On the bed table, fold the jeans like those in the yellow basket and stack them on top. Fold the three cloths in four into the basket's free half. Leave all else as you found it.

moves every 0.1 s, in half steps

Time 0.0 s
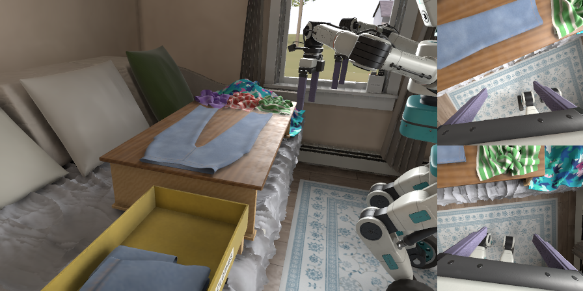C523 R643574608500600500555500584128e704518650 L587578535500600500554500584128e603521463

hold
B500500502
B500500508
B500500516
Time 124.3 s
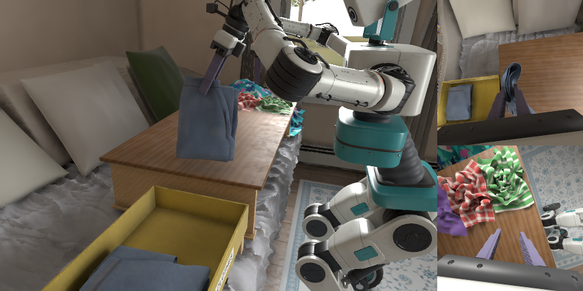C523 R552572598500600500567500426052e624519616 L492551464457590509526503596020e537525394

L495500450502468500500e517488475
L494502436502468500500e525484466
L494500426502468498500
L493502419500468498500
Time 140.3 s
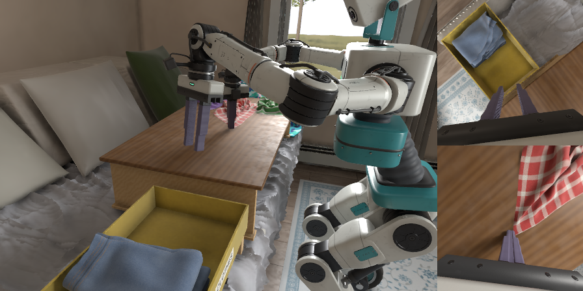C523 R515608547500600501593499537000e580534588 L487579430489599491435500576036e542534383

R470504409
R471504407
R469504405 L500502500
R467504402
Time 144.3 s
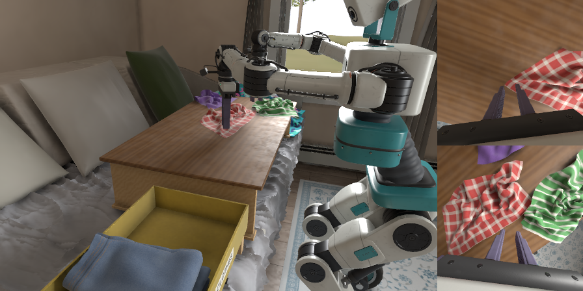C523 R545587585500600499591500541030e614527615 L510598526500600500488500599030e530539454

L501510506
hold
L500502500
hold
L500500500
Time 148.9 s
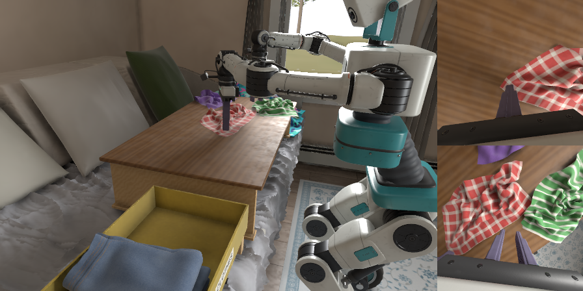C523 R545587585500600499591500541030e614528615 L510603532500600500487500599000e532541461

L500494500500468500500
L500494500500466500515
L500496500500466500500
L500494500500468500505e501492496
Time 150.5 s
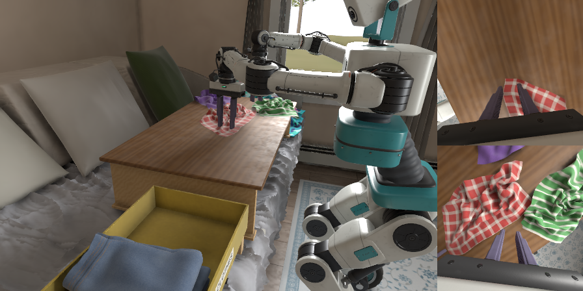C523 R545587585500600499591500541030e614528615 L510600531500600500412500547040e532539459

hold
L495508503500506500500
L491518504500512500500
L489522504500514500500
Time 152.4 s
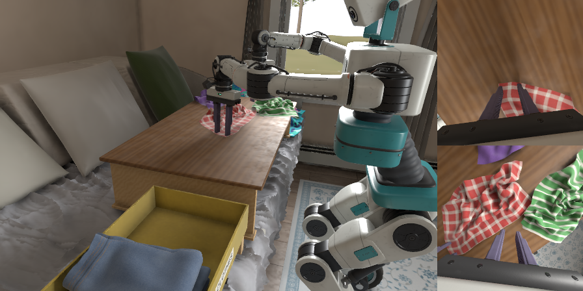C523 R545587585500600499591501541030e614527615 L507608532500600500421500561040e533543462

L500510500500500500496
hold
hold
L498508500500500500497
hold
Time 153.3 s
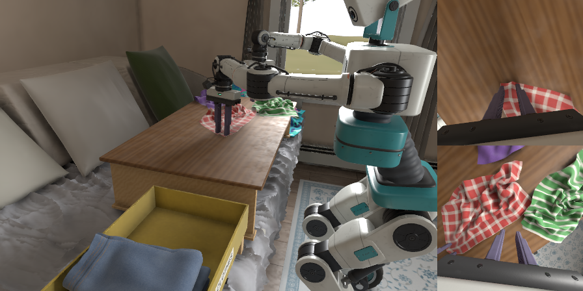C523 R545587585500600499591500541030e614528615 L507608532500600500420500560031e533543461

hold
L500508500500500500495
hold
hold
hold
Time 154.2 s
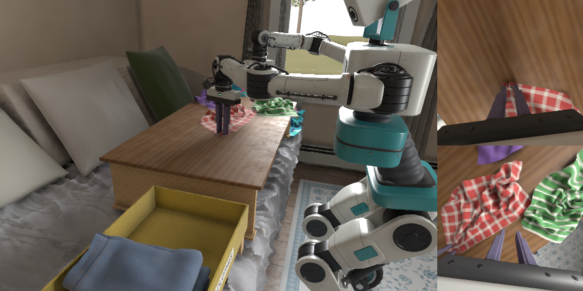C523 R545587585500600499591500541030e614527615 L507608532500600501420500561020e533543461

L498508500500500500497
hold
L500510500
hold
L498508500500500500496
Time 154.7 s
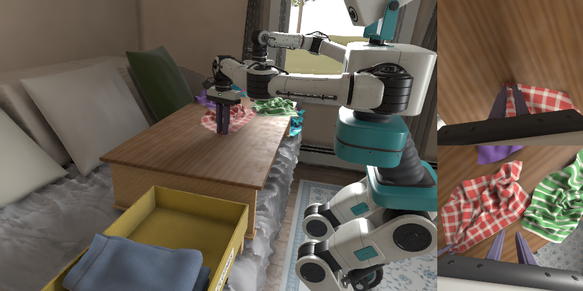C523 R545587585500600499591501541030e614527615 L507608532500600501421500561014e533543461

hold
hold
L500510500
L500510500500500500496
hold
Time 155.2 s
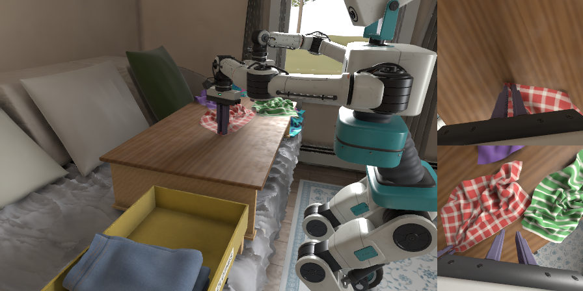C523 R545587585500600499591501541030e614527615 L507608532500600501421499561011e533543461

L500508498500500500497
hold
L500508500498500500497
hold
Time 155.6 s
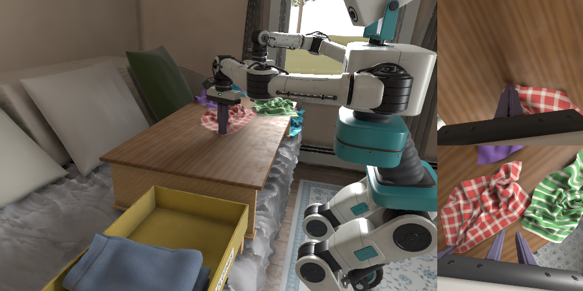C523 R545587585500600499591500541030e614528615 L507608532500600500421500561002e533543462

hold
hold
L500510498
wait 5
L500508500
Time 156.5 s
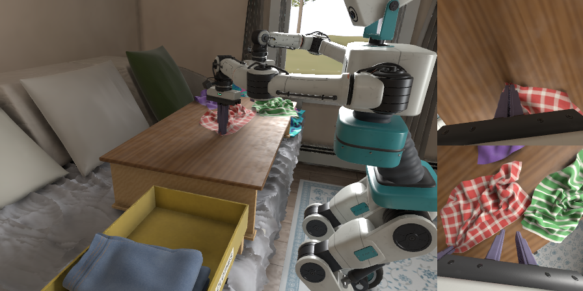C523 R545587585500600499591501541030e614527615 L507608532500600500421500561002e533543462

hold
hold
L500510498
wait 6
L500508500
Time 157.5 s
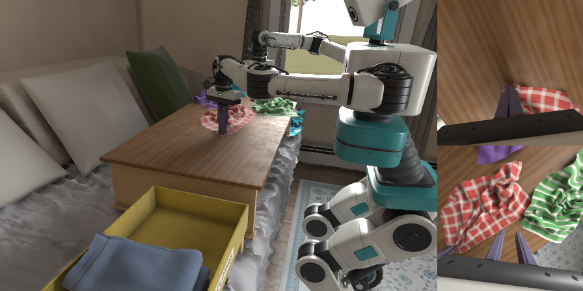C523 R545587585500600499591501541030e614527615 L507608532500600500421500561002e533543462

hold
hold
L500510498
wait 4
L500508500
hold
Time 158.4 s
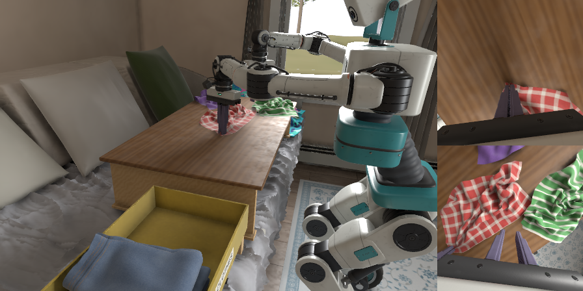C523 R545587585500600499591500541030e614527615 L507608532500600500421500561002e533543462

hold
hold
hold
L500510498
hold
hold
L500508500
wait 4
L500510498
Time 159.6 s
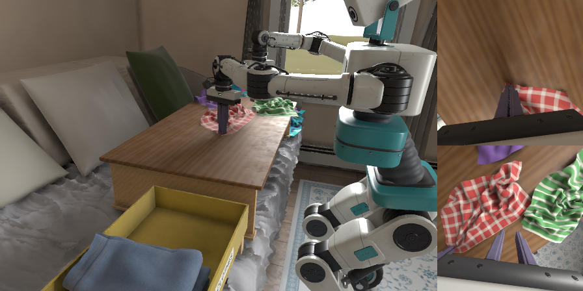C523 R545587585500600499591500541030e614527615 L507608532500600500421500561002e533543462

hold
hold
L500508500
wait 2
L500510498
hold
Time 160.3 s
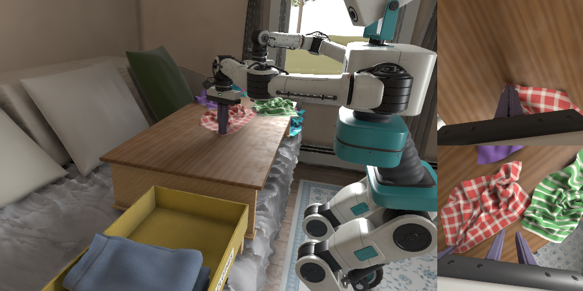C523 R545587585500600499591500541030e614527615 L507608532500600500421500561002e533543462

hold
hold
hold
L500508500
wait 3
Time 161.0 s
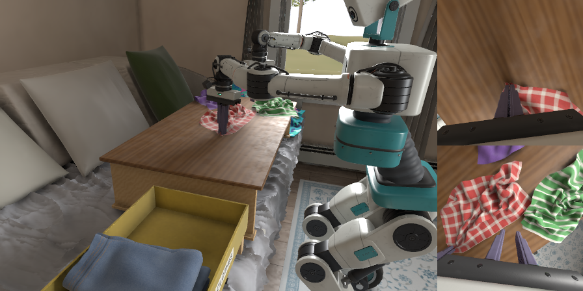C523 R545587585500600499591500541030e614527615 L507608532500600500421500561002e533543462

L498498498
L499486496
L499480494
L498480491502498500500
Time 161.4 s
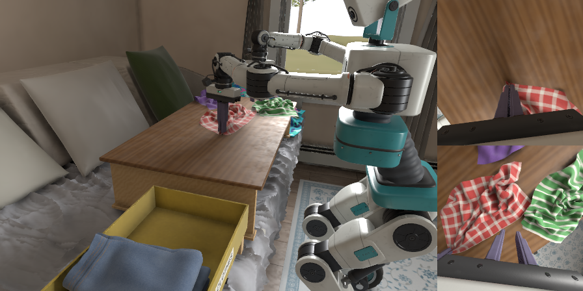C523 R545587585500600499591500541030e614528615 L507605531500600500421500561002e533542461

L496486489504496499500
L496492487505494497500
L495494481507494497500
L495496475507494495500
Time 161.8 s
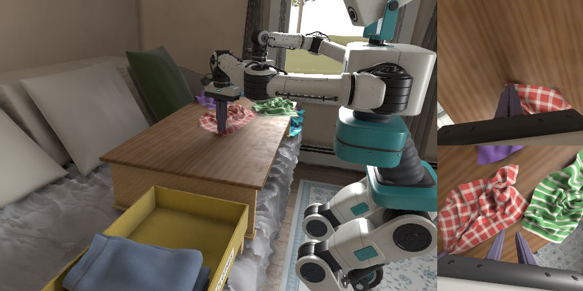C523 R545587585500600499591501541030e614527615 L506602528501600505418498557002e530542455

L492496468507492495500
L491496464507492497500
L490496457505492497500
L491496451505492495500
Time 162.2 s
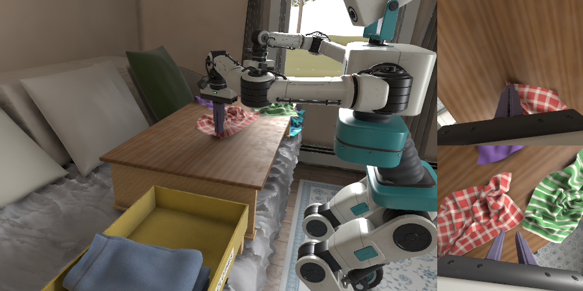C523 R545587585500600499591501541030e614527615 L504602519503599510415498552002e527543444

L488496447507494495500e492502435
L486498443507494495500
L485498436507492495500
L484498432507492497500
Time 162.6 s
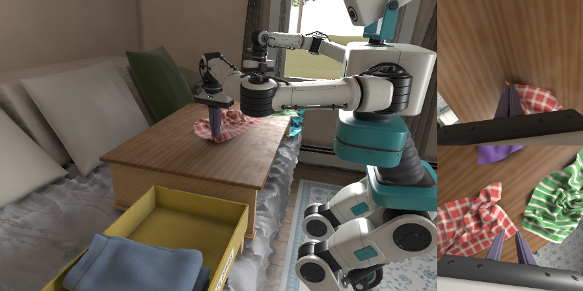C523 R545587585500600499591500541030e614527615 L500601505505599516412497547002e526545429

L481498425505494497500
L482500421505494495500
L481500417507492495500
L480498413507492497500e518500424
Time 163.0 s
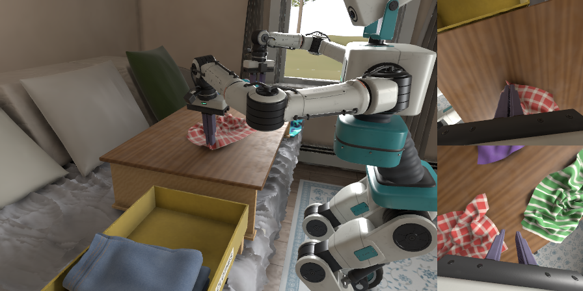C523 R545587585500600499591500541030e614527615 L496601488507597521409497542002e529547412

L478500408505494497500e525496423
L480498413505494495500
L488500445
hold
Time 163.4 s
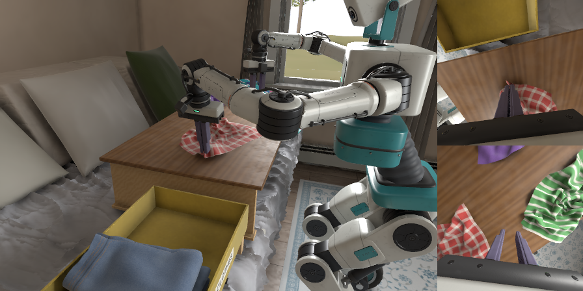C523 R545587585500600499591500541030e614528615 L493600473508597525408498539002e534547398

L500500500500500500500
hold
hold
hold
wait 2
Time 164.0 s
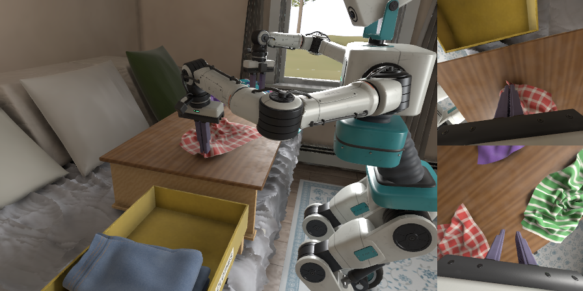C523 R545587585500600499591500541030e614527615 L493600473508597525408498539002e534547398

R499502471502514500500
R500506443502530500503
R502506435500534500500
R501508439498534500504
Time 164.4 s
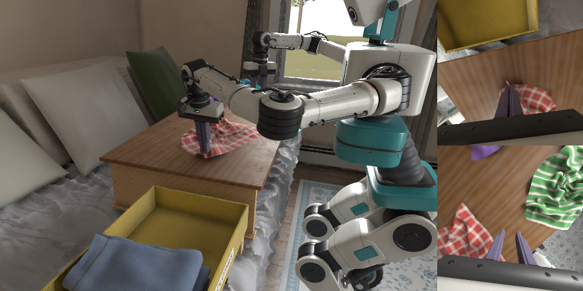C523 R545588575500600500597500524033e610527613 L493600473508597525408498539002e534547398

R502510443500534500500
R502512445500534500500e476490485
R501512449500534500500
R501512451500534500503
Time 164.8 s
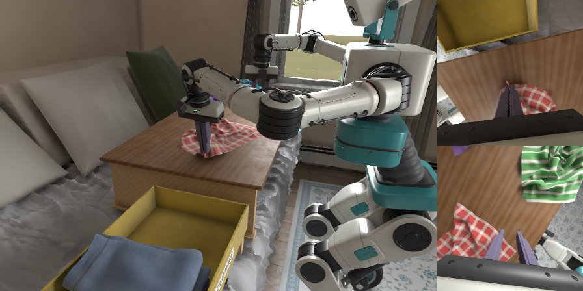C523 R546591563500600501600500498034e604525610 L493600473508597525408498539002e534547398

R503514454498534500500
R502514458498534500500
R501514462500534500500
R501516464500534500503
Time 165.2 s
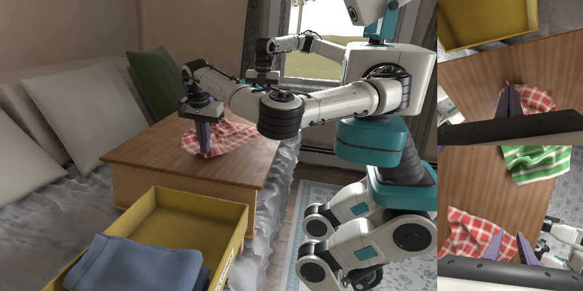C523 R546594554500600501596500472037e599525606 L493600473508597525408498539002e534547398

R502516466500534500500
R502516468500532500500
R501518472500526500500
R500520476500518500500
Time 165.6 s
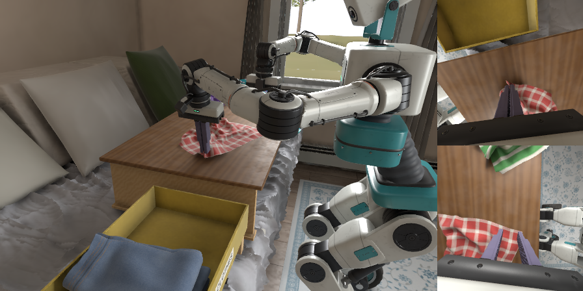C523 R546598547501600501587500450040e595526603 L493600473508597525408498539002e534547398

R500522478500514500500
R501522482498512500500
R500514490
R501504496500502502500
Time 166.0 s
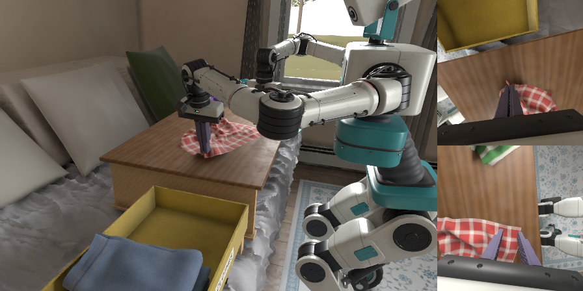C523 R546602543501600500582499443040e592527601 L493600473508597525408498539002e534547398

hold
hold
R500508502
R500518502
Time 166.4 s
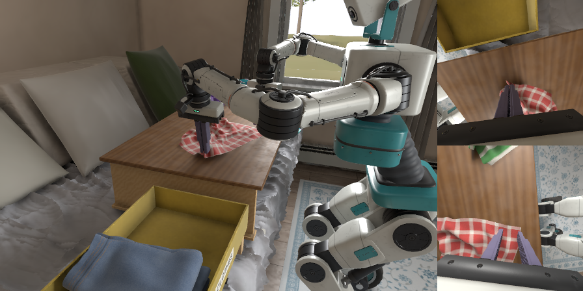C523 R546602543500600500582500442040e593528602 L493600473508597525408498539002e534547398

R500522502e498506500
R500520500e500500500
R498512500e500500500
hold
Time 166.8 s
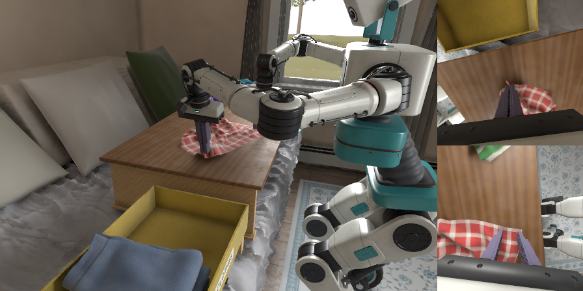C523 R546607543500600500582500443040e592528601 L493601473508597525408498539002e534547398

hold
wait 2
R500502500
R500504500
R500504500
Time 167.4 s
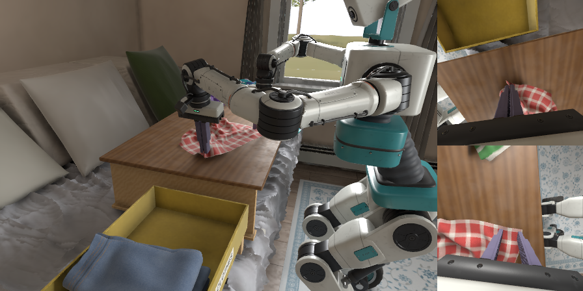C523 R546607543500600500582500443040e592529601 L493600473508597525408498539002e534547398

R500504500
hold
R500504500
R500504500
R500506500500500500496
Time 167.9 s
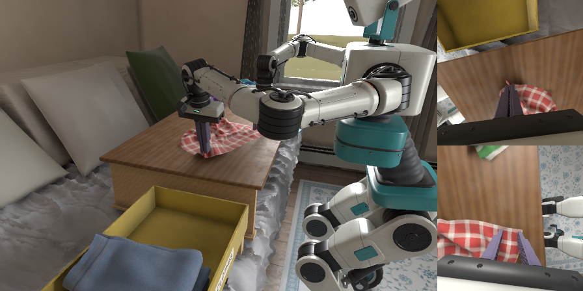C523 R546608543500600500582500443040e592529601 L493600473508597525408498539002e534547398

hold
hold
R500508500500500500497
hold
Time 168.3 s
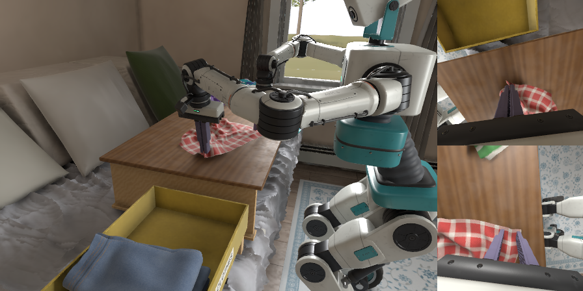C523 R546608543500600500582500443034e592529601 L493600473508597525408498539002e534547398

hold
R502506500500500500497
hold
R500506502500500500496
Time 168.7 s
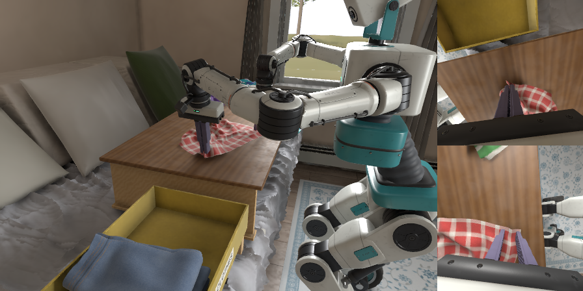C523 R546608543500600500582500443031e592529601 L493600473508597525408498539002e534547398

hold
R500508502500500500495
hold
R502506502500500498496
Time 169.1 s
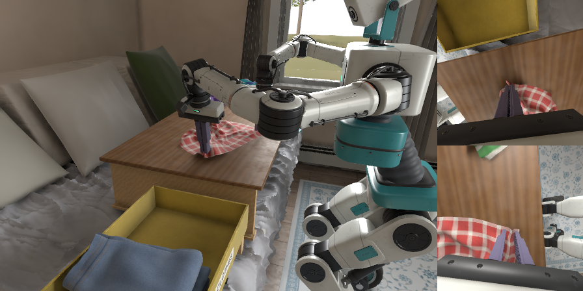C523 R546608543500600500582500443022e592529602 L493600473508597525408498539002e534547398

hold
R500508502500500500497
hold
R502506500500500500497
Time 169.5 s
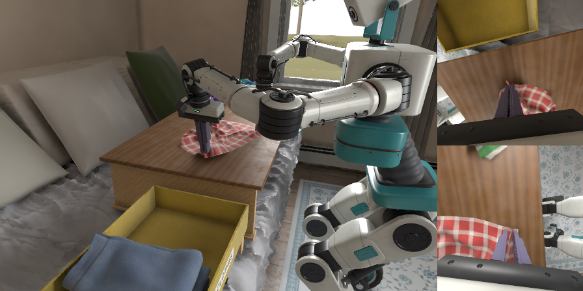C523 R546608543500600499582500443016e592529602 L493600473508597525408498539002e534547398

hold
R502508500500500498497
hold
R502506502500500500497
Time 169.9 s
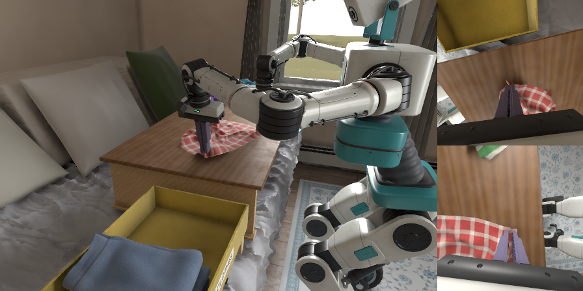C523 R546608543500600500582500443010e592529601 L493600473508597525408498539002e534547398

hold
hold
hold
R502508502
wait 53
R501498504502498500500 L507498503497498504500
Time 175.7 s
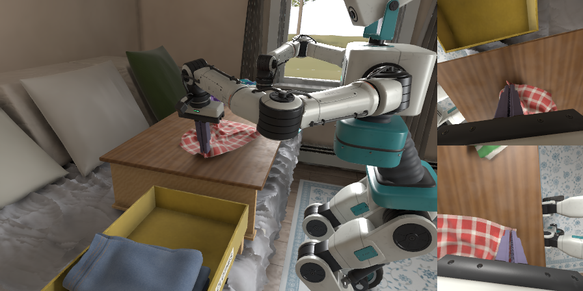C523 R546608543499600500582500443006e593529602 L493600473508597525408498539002e534547398

R500490508504494503500 L513494507497496507500
R498480510503492507495 L517488507496496509500
R496474509503492507500 L517484505497498507500
R498470512503492507500 L519480506495498507500
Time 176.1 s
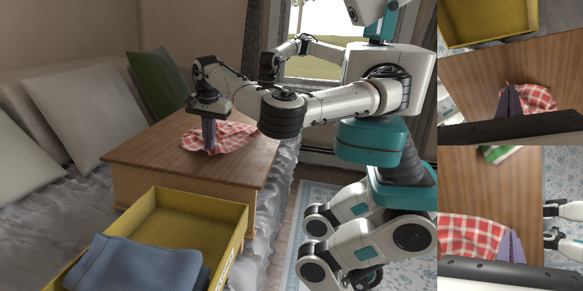C523 R546604545496600502585505447002e594527603 L496598474502597522407493537002e534546396

R497466514505492505500 L521478506495498507500
R497464516505494505500 L523474506497498507500
R495462515503492505500 L522472504497496507500
R494456519503490505500 L523468506494496509500
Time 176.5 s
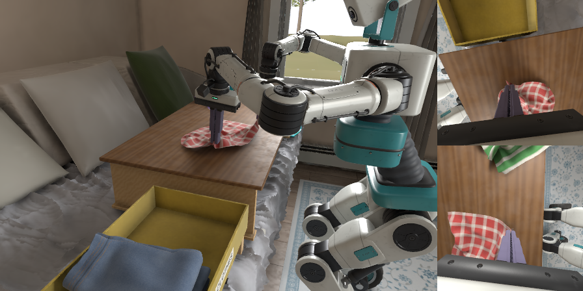C523 R545596548491600504587510453002e597524604 L501592475495598519407489535002e534543396

R494452523503490507500 L527462507492496509500
R493446527503490507500 L531452508493496507500
R492440531505488505500 L531444508493496507500
R490434531505488505500 L531440506492496509500
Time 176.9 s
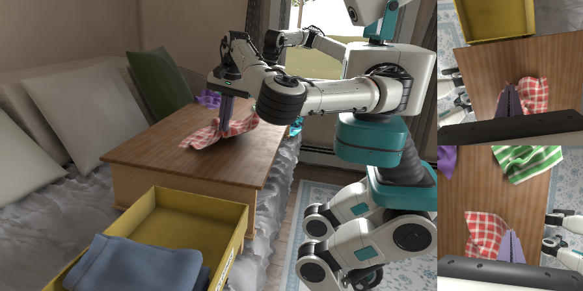C523 R544584554486599506591515460002e602519607 L508582477488598513407484532002e533538399

R491432527503488505500e524472504 L532438504492496509500e495456517
R494434521503490505500 L533438500492496509500e502440513
R497436516505490507500 L533438498493496507500e507434507
R501438506 L532440494495498505500e514432499
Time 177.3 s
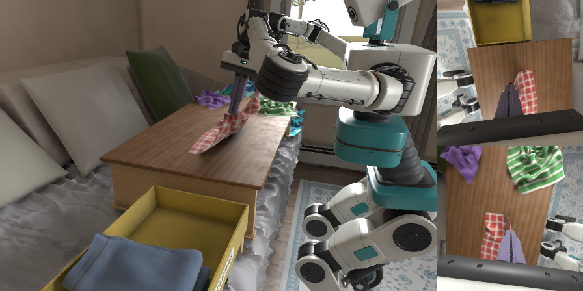C523 R542569559481598507593520469002e607514607 L515568477481598507407479530002e533526402

R506440499502498502500 L530442491e523434488
R513442494502500502500 L530444489502500502500e527438485
R522442492 L533442488e532440484
R528442491502500502500 L535442488e533440486
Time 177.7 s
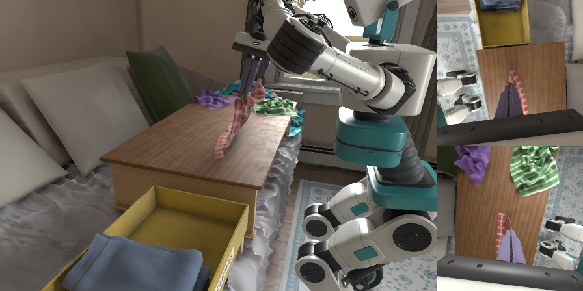C523 R545555558479597508593522470002e609508606 L522555475478597507407477530002e539511399

R535442488 L534442490502500502500e537442489
R541442487500500502500 L534442490e539444487
R546442484500500502500 L535442488500500502500e543446488
R552444483502500502500 L535442488500500502500e547448488
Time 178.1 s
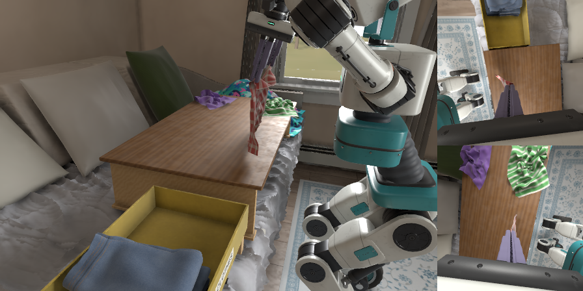C523 R554542555477597508592524470002e614502605 L529542473476597508408475530002e548499396

R552448483e536460491 L535446488e547454490
R532468490e530468491 L522466492e528472493
R509490496500500500500 L507488497500500500500
hold
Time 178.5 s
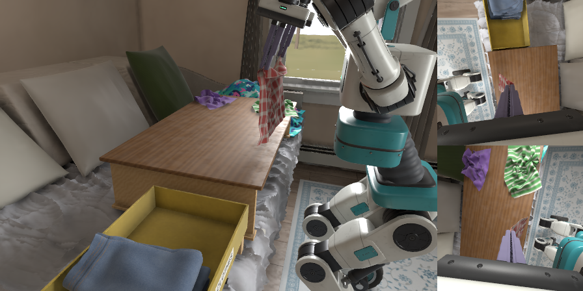C523 R561535553476597509592526470002e619497604 L534534471476597508408474530002e554492394

hold
hold
hold
hold
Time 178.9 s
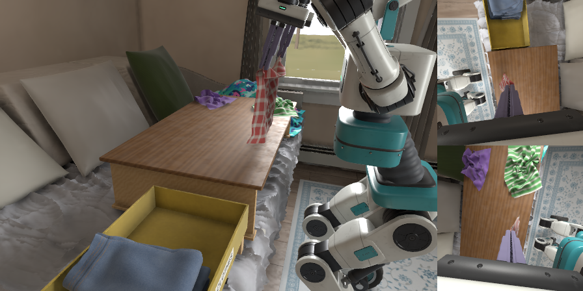C523 R561535553476597509592526470002e619497604 L534534471476597508408474530002e554492394

hold
hold
hold
hold
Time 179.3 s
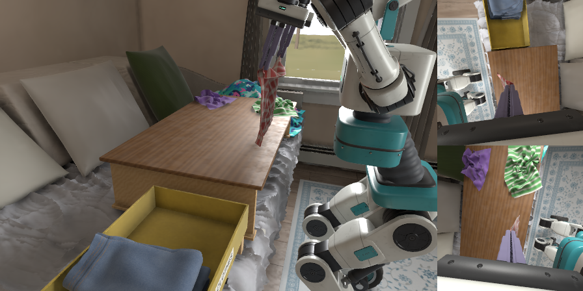C523 R561535553476597509592526470002e619497604 L534534471476597508408474530002e554492394

hold
hold
hold
hold
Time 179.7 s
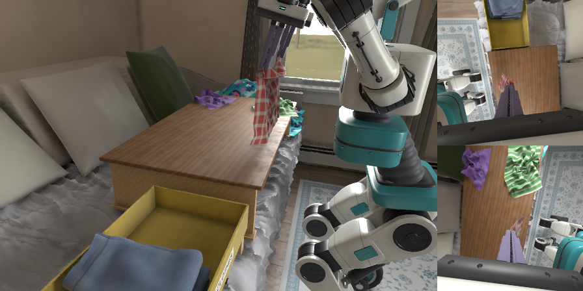C523 R561535553476597509592526470002e619497604 L534534471476597508408475530002e554492394

hold
hold
hold
hold
